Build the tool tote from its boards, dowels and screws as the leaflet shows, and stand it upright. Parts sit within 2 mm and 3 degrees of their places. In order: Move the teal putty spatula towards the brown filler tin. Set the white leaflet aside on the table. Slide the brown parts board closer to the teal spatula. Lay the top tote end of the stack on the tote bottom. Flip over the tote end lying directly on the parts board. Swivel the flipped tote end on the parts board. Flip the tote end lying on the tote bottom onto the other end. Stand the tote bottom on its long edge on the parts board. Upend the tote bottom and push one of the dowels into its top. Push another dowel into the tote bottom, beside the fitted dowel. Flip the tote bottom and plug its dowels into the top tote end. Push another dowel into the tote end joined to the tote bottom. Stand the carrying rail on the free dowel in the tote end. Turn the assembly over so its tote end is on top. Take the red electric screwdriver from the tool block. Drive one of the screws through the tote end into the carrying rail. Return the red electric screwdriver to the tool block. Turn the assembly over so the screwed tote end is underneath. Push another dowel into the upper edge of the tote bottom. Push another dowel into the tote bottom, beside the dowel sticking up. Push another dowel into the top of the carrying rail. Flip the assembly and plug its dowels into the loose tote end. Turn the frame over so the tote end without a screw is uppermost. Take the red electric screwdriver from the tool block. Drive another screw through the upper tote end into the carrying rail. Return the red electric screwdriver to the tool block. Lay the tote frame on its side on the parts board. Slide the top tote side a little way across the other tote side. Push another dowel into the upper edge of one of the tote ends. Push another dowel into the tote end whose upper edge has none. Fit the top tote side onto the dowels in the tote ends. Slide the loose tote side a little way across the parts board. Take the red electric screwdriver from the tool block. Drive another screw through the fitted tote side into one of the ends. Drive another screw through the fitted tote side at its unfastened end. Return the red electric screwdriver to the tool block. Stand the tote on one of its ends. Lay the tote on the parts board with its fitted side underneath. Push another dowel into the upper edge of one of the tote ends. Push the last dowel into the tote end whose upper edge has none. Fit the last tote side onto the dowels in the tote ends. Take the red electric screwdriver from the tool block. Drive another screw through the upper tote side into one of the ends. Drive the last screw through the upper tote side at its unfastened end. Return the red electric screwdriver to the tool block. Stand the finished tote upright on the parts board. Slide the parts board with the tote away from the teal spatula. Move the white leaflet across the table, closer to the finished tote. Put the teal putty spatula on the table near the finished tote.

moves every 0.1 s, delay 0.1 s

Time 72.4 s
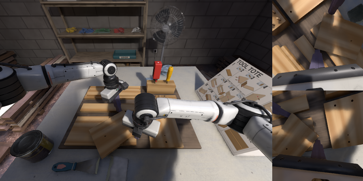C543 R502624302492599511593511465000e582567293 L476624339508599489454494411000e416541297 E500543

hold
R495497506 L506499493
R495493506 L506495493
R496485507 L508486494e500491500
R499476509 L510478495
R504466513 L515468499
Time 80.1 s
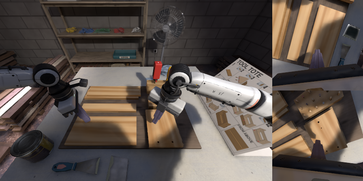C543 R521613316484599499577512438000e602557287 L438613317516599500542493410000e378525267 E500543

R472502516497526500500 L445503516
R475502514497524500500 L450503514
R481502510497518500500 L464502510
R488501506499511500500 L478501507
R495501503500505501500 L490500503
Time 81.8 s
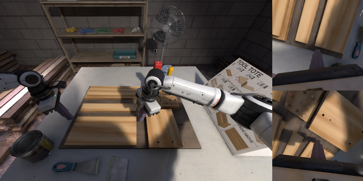C543 R506623323484599500542506410000e585562293 L413623325516599500542493410000e373530260 E500543

R495511500 L505511500
R494505500 L506505500
R494502500 L506502500
R494501500 L507501500
R493501500 L507501500
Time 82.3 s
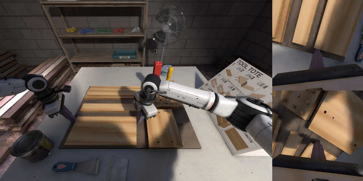C543 R504627324485599500542506410000e583565293 L415627325515599500542494410000e374532263 E500543

R493501500 L508501500
R493501500
hold
hold
R493499500 L507499500
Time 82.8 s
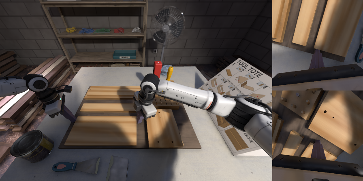C543 R504627324486599500542506409000e582565294 L415627325514599500542494410000e374532263 E500543

R493495500 L507496500
R493488501 L508488501
R493478503 L508479504
R494467507 L508467509
R494459511 L508459513e504484503
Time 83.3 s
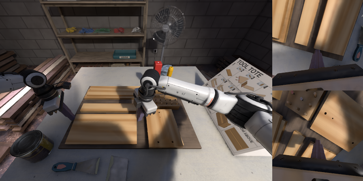C543 R504621325487599500542505409000e582563294 L415622326513599500542494410000e374531263 E500543

R494457511 L509457512e505483504
R495460507 L509460508
R494467498 L509467499
R494474490 L508475491
R493481483 L507482484
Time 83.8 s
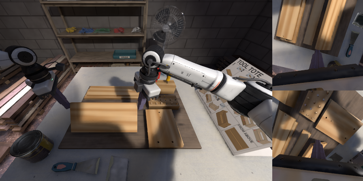C543 R505602328487599500542505409000e580553297 L416602329513599500542495410000e375524263 E500543

R493487478e506495499 L507486480
R493490477 L507490478
R493492479 L507492480
R493496484 L506496485
R493499489 L506499490
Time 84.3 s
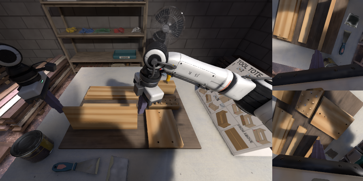C543 R505598318487599500542506409000e583551297 L416598319513599501543495410000e371524254 E500543

R494501493 L507501493
R494502494 L507501495
R494503494 L507501495
R495503493 L507500495
R495503494 L507500496
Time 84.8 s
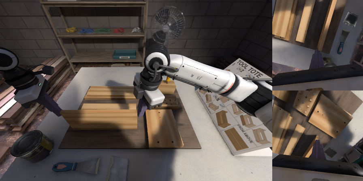C543 R505598315486599500542506409000e584551297 L416599316513599500543495410000e369526251 E500543

R496503496 L506500498
R500503497 L502500499
R505503498 L497500499
R506502499 L495500500
R505500500 L495500500
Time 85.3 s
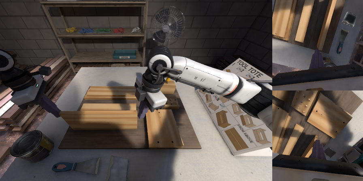C543 R506599313485599500542507410000e586552296 L415598314515599500542494409000e368527249 E500543

R503499500
hold
hold
R500500500
hold
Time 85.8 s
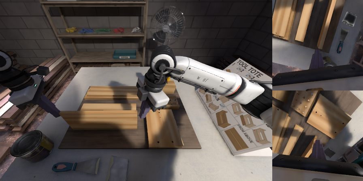C543 R507598313484599500542507410000e588552295 L414598314516599500542494410000e368527249 E500543

hold
hold
hold
R500494500 L500494500
R500487500 L500486500
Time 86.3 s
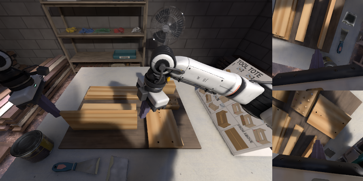C543 R507598313484599500542506410000e588552295 L414598314516599500542493410000e368527249 E500543

R500479501500501500500 L502478500500501500500
R501476503500503501500 L506472500500502501500
R504481509500507502500 L515475500500504502500e506486509
R507493515499512502518 L527482499500507503540e510483516
R510506523498518503500 L539490499500511504540e515482524
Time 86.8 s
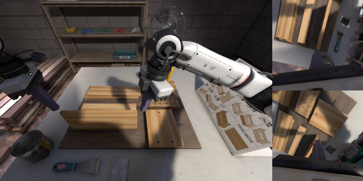C543 R508588316482598501535507407000e588547296 L419586315514599500538495408000e369523250 E500543

R512518529498522504500 L548497499501513504540e520481530
R514525533499525505500 L554501499501514505540
R515527534499526505500 L555502499501515505540
R515528534499526505500 L553503499501514504540
R514527534499526505500 L548503499501513504540e536486532
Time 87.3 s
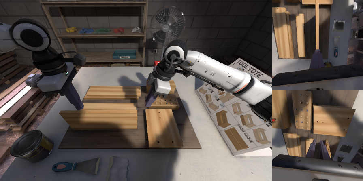C543 R515599333476597507490504401018e594553293 L447585314504600499513499401000e382513268 E500543

R514525533499525505500 L536502499501510503540e528489522
R513523530499522504500 L522501500500506501540e517494512
R509517521500516503500 L509500500500502500538
R505510513500510502500 L502500500
R503504506500505501500
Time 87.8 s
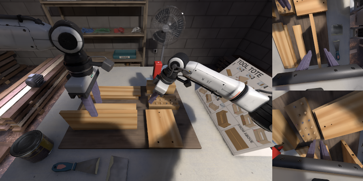C543 R522611348473595514453500412018e596559290 L461585314499600500500500400055e396508279 E500543

R500501502 L500500500500500499500
hold
hold
hold
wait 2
R500503500 L500507501
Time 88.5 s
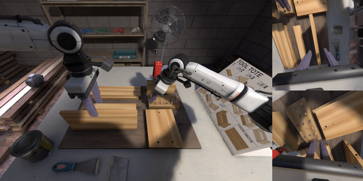C543 R522612349473595515450500413018e596560289 L461585314500600500500500400055e395508279 E500543

R500507500 L500516501
R499511500 L500527501
R499514499 L499535501
R500513499 L500538500500499500500
R500509500 L500537500e503512507
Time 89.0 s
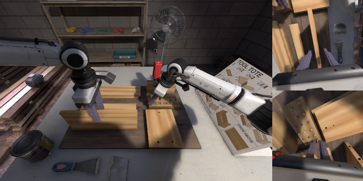C543 R522617348473595515450499413018e596562289 L461599314500600500501500400055e395513281 E500543

L500535500
R500501500 L500531500
L500524500
R500500500501500500482 L500517501501500500460
L500509501501500500460
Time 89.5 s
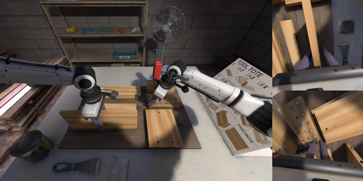C543 R522619349473595515450500413018e596563288 L461615314500600500501500400055e397520285 E500543

L500502500500500500460
hold
L500500500500500500462
hold
hold
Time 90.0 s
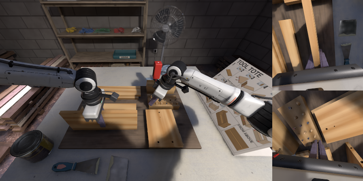C543 R522619349473595516450500413006e596563288 L461617314500600500501500400015e397522286 E500543

hold
hold
hold
L500499500
R500497500 L500494500
R500493500 L500487500500500499500
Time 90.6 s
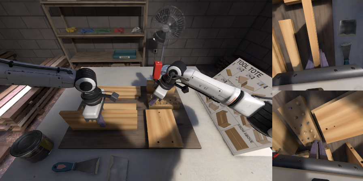C543 R522619348473595516450500413006e596563288 L461617314500600500501500400015e397522286 E500543

R500488500 L503477500500500497500
R500487500 L506468499500500494500e490488489
R500492500 L513465498500500487500e481493483
R500497500 L519465498500500479500e472504477
L523465497500500474500e470510474
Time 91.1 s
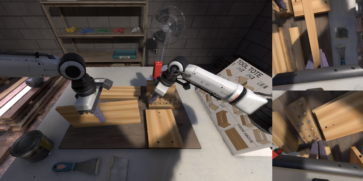C543 R522614349473595516450500413006e596561289 L465602314515599500501500400015e392518280 E500543

L526464497500500471500e471515473
L526466497500500470500e475519475
L525469497500500470500
L524477497500500470500
L522485497500501470500
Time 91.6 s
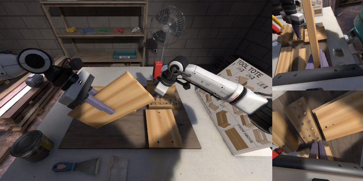C543 R522614349473595516450500413006e596561289 L479584312566575500501500400015e377527266 E500543

L520491498500500470500
L519495498499500470500
L519497497499500470500
L517497497500500472500
L513500498500500477500
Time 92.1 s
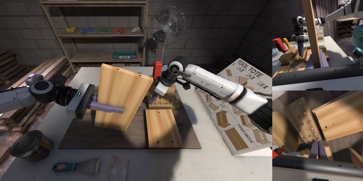C543 R522614349473595516450500413006e596561289 L490581311596527500500499400015e372547259 E500543

L510503498500500482500e509542494
L507509499500499487500e510541492
L504515499500499492500e509531493
L502516499500500496500e507520496
L501513499e505512498
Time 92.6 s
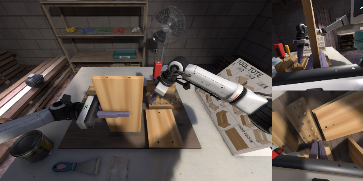C543 R522614349473595516450500413006e596561289 L494585310600500500500500400015e377567256 E500543

L501508500e503507498
L500507500e502507497
R500501500
hold
hold
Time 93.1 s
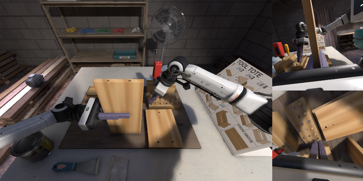C543 R522614349473595516450500413006e596561289 L494587310600500500500500400015e378571255 E500543

hold
hold
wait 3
R500497500
R500492500
R498485500500499499500
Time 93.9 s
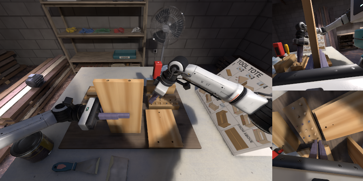C543 R522613349473595516450500413006e596561289 L494587310600500500500500400015e378571255 E500543

R496478499499496498500
R490470498500491496500
R484463496501486493500
R476456494501481490500
R472451493502477489500
